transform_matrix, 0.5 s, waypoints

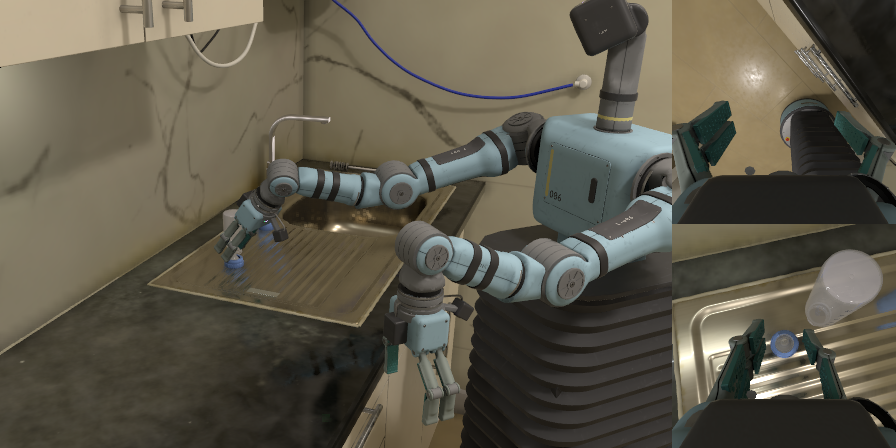R 613 -459 43, 31 -51 -80, -86 -51 0, 49. L 552 212 61, 0 0 -100, 0 -100 0, 120. Camera 1035 952 657, -40 -84 -36, -91 42 2
right matrix: 0.408 -0.859 0.310 0.613 -0.687 -0.512 -0.515 -0.459 0.601 -0.003 -0.799 0.043; gripper: 0.049
left matrix: 1.000 0.000 -0.001 0.552 0.000 -1.000 0.000 0.212 -0.001 0.000 -1.000 0.061; gripper: 0.120

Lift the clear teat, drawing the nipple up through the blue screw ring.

right matrix: 0.409 -0.859 0.308 0.613 -0.688 -0.512 -0.514 -0.459 0.599 -0.001 -0.800 0.043; gripper: 0.030
